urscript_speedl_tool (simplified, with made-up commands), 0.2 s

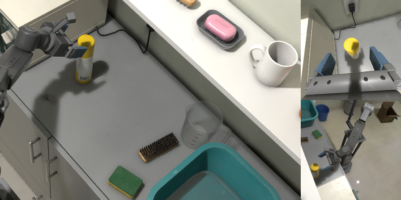R -56 1151 913, 63 59 51, 63 0 -78, 94. Camera 1404, 14 84 53, 99 -16 0

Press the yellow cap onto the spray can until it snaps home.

speedl(in_tool([0.012, 0.004, -0.137, 0.00, 0.00, 0.00]), a=5)
rq_move(0)
